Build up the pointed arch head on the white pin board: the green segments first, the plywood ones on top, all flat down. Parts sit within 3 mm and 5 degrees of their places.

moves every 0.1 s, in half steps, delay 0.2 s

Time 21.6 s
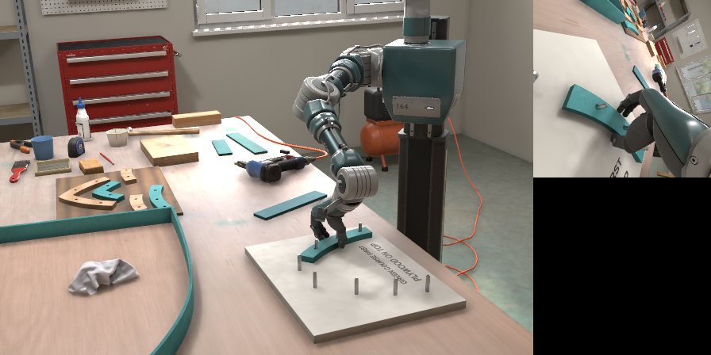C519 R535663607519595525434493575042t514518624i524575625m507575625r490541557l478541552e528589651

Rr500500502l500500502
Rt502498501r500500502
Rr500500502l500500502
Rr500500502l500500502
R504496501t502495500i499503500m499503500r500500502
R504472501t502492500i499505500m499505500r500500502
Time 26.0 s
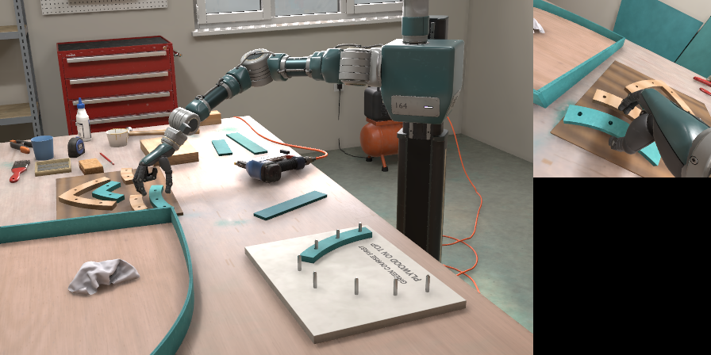C519 R413660696505596471405495469054t515512625i523581625m507581625r490540566l479540559e492586772

hold
R506508502499502502500t500505500i500495500m500495500
R509516504
R510518502i500495500m500495500
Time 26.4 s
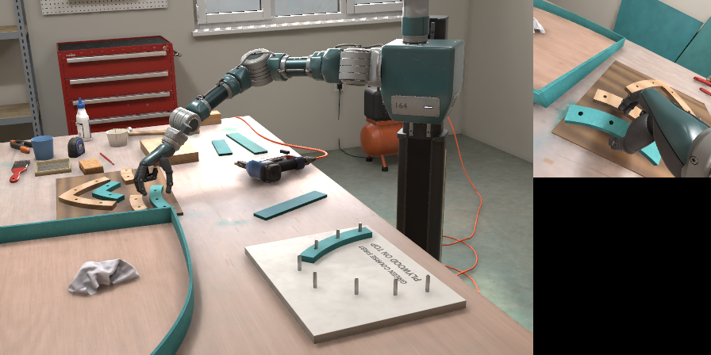C519 R413660695505596471405495469054t515512625i523581625m507581625r490540566l479540559e492586772

R508516501t500504500i500495500m500495500e491490490
R506510500t500504500i500495500m500495500
Rt500504500i500495500m499500500
R504498500t500505500i500501500m500502500
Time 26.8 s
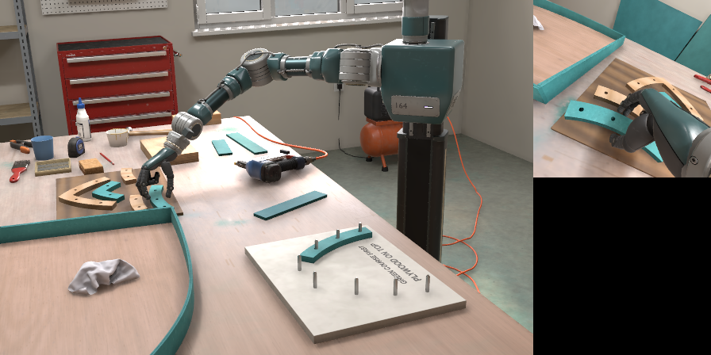C519 R414664696504595470405494470043t515517625i523575625m507575626r490540566l479540559e491586771

Rt499505500
Rt499505500
Rt500506500
Rt500502500i500499500m500499500
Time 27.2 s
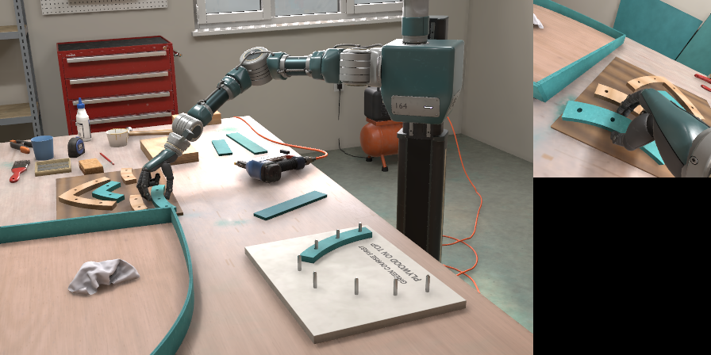C519 R414665696504595470405495470036t515523625i523573626m506575626r490540566l479540559e491585771

Rt501510497i500494499m500494498r500500499l500500499
Rt502520494i499488498m499489497r500500497l500500497
Rt502526491i499485497m499487496
Rr500500497l501500498
R504494500t502526491i499485497m500487496r500500497l501501498
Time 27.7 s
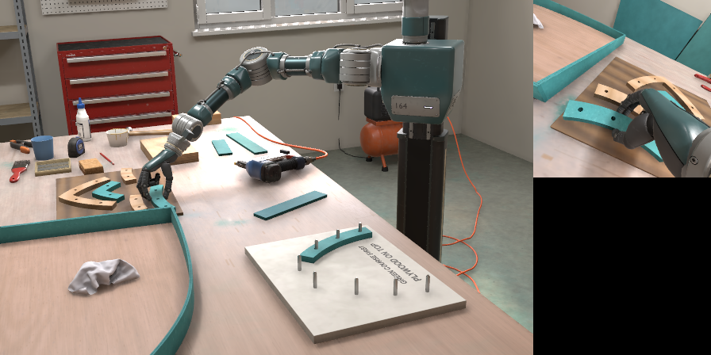C519 R414665696504595470405495470031t515527624i524573625m506573625r490540565l479540558e491585771

R504472500t503526491l501501498
R506444496r500500497l500500498
R517424485500498500500t503526491i498490497m500484495l500500498
R532420468500494500500r500501497l500500498
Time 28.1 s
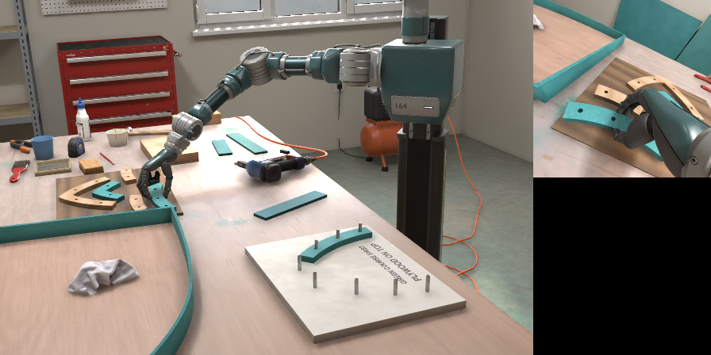C519 R414663696504595470405495470028t515528624i524569625m506574625r490540561l479540555e492585772

R554446446500488500500
R570478429500482500500r500501498l500501498
R575496420498480499500
R576498419498480499500
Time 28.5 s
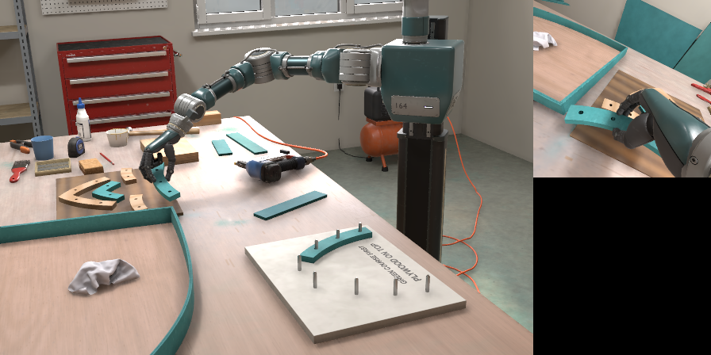C519 R420648690505595471406494466027t515529624i523569625m507574626r490541558l479540553e494585776

R577500417500482500500r499501499
R578500419500482500500
R578498419498480499500
R577498421498480499500r500502499
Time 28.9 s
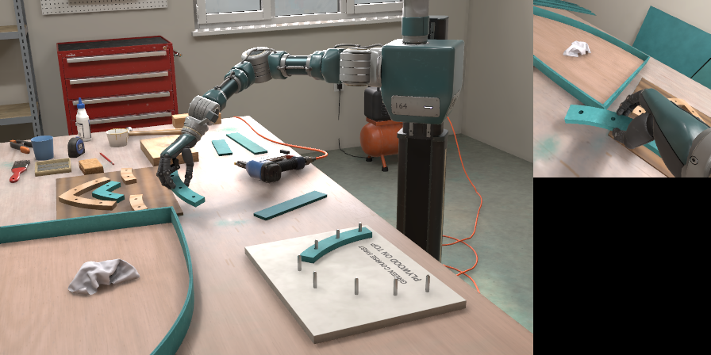C519 R436648673509595471412494453027t515529624i523569625m507574626r490541557l478541551e491584771

R575500420500480500500
R575500420501482498500
R577500421501482498500
R577498421500480500500
